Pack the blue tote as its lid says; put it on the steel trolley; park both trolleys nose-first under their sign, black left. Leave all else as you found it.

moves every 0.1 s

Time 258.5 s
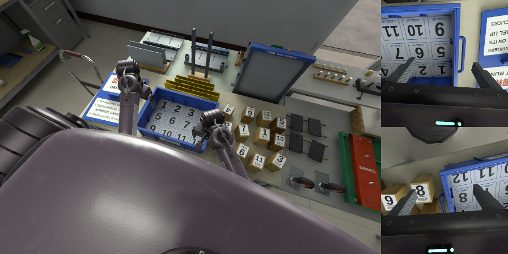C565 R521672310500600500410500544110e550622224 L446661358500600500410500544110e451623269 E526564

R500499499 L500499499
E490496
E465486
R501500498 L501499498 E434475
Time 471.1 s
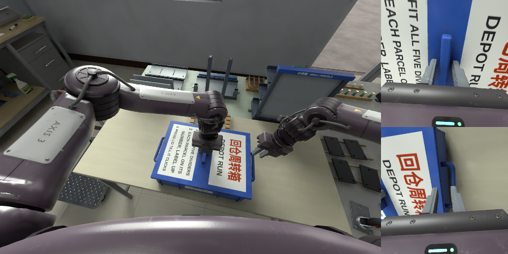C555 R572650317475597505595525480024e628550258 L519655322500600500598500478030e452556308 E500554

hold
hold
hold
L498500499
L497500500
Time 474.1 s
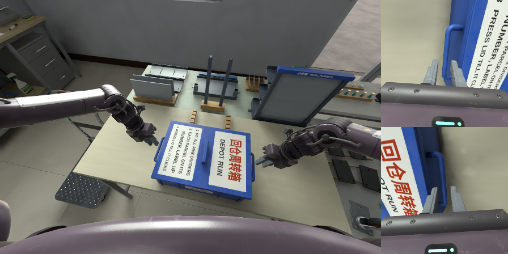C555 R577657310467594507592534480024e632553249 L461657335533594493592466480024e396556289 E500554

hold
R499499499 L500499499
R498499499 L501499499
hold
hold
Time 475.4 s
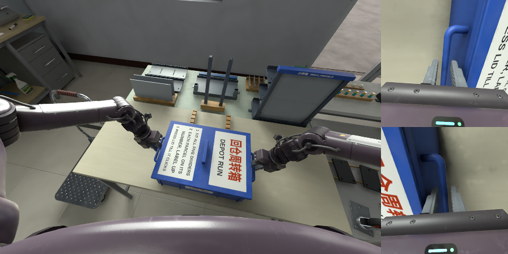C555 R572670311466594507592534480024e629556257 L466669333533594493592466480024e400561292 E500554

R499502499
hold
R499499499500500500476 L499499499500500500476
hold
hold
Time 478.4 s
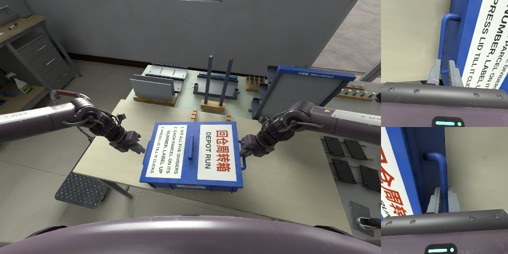C555 R559656319466594500594534495012e624553268 L448658326540591498591460495022e382556273 E500554

L495504509500503495500
L497505508500502496500
L500510506500501497500
L504514504500501498500
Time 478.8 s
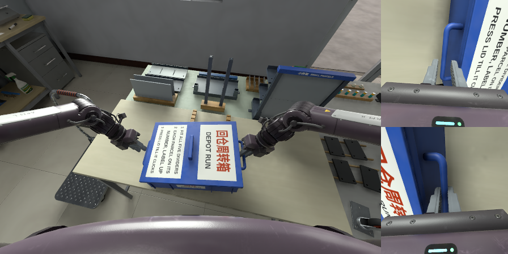C555 R559656319466594500594534495012e624553268 L448662330546589496589454492024e384558275 E500554

L508517500
L510518498
L509518497
L506513498
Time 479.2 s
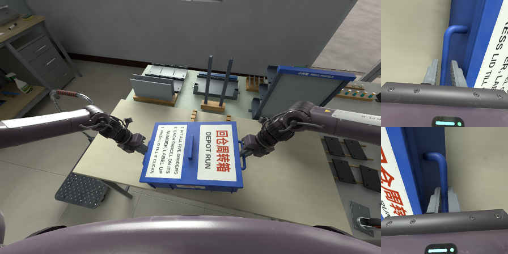C555 R559656319466594500594534495012e624553268 L452670329546589495588454492024e388562279 E500554

L503505498
hold
hold
L499499499500500500476
hold
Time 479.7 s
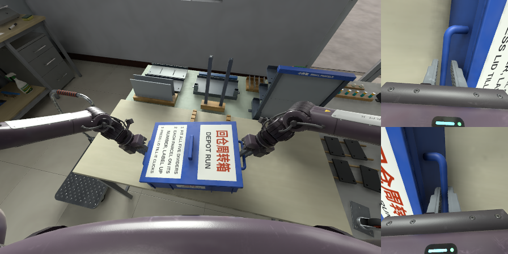C555 R559656319466594500594534495012e624553268 L452670329546589496588454492024e388563280 E500554

hold
hold
hold
hold
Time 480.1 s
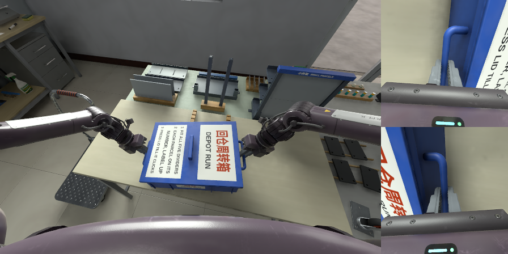C555 R559656319466594500594534495012e624553268 L452670329546589496588454491012e388563280 E500554

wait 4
L499499498
L498499498
hold
hold
L498495497
R499495499 L498490496
L497482495501499501500
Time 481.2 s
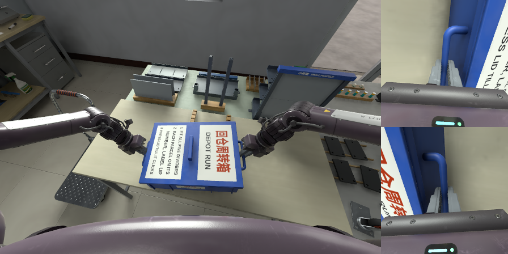C555 R558656319466594500594534495012e624553268 L452669328545589496589455492012e388562278 E500554

R500494499502498500500 L497475493501498503500
R500494498502498500500 L497474489500497504500
R499495498501498500500 L495472486500496504500
R499495499501498500500 L495475486500496504500
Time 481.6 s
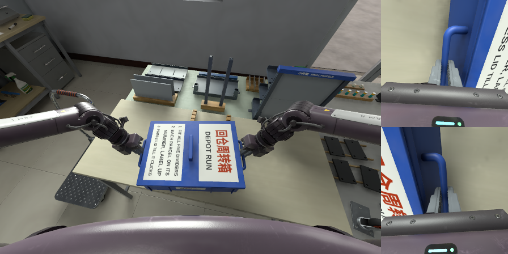C555 R558656319466594500594534498012e624553268 L450659323539592499592461496012e383558273 E500554

R499495499501498500500 L496481488500497504500
L496487490499497503500
R500496500 L497491494500498502500
L498494496e500495501
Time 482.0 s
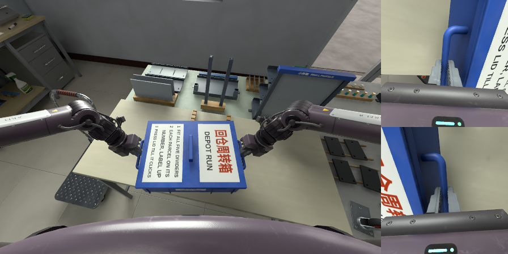C555 R557656319466594500594534500012e624553269 L449656320535594500594465498012e381556270 E500554

L498495498500499501500
hold
hold
hold
B500502500
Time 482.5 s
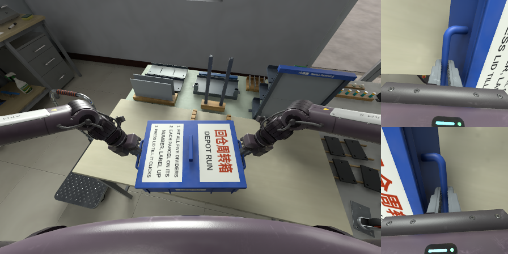C555 R557655319466594500594534500012e624553269 L449655320534594500594466499012e381554270 E500554

B499505499
B498509498
B498513497
B498518497
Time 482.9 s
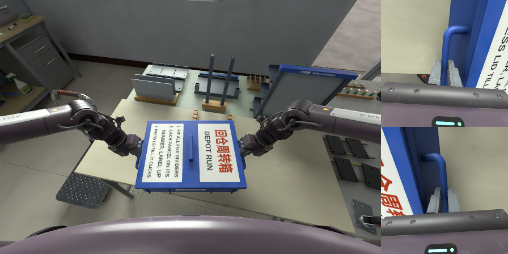C555 R557656319466594500594534500012e624553269 L449655320534594500594466499012e381554270 E500554

B497521496
B496524495
B496528494
B495531493
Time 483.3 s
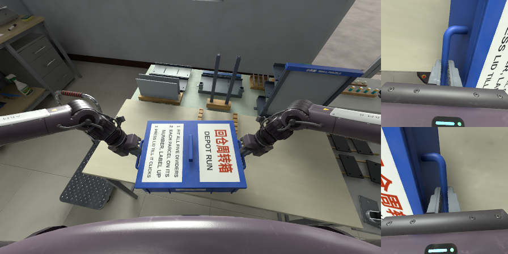C555 R557656319466594500594534500012e625553270 L449655320534594500594466499012e382554270 E500554

B494534493
B494538493
B494541492
B494544491
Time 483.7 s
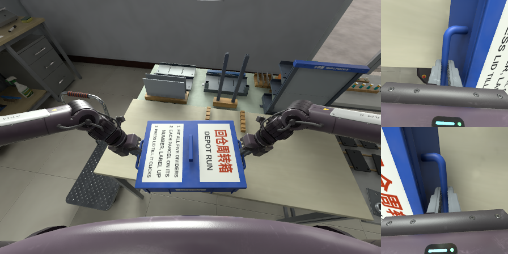C555 R557656319466594500594534500012e626553270 L449655320534594500594466499012e383554270 E500554

B493547490
B493549489
B492552489
B492555489
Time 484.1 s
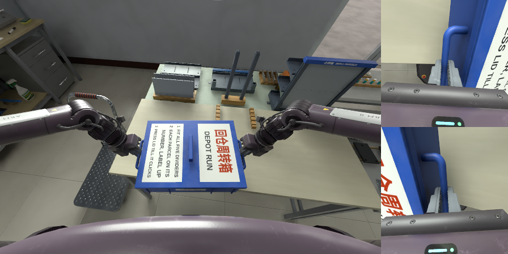C555 R557656319466594500594534500012e626553270 L449655320534594500594466499012e383554270 E500554

B491557488
B491559488
B491561488
B491563487
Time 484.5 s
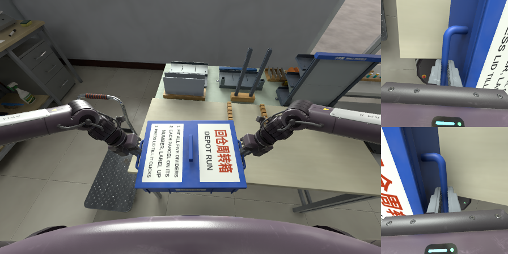C555 R557656319466594500594534500012e627553270 L449655320534594500594466499012e384554270 E500554

B491564486
B490565486
B490567487
B490568486
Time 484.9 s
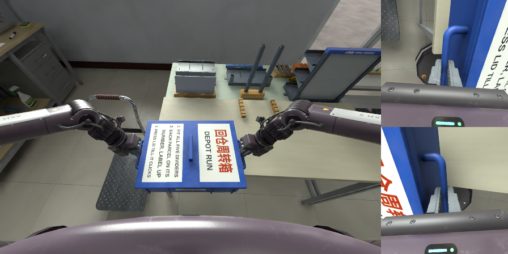C555 R557656319466594500594534500012e627553270 L449655320534594500594466499012e384554270 E500554

B490569486
B490569486
B490569486
B490570485
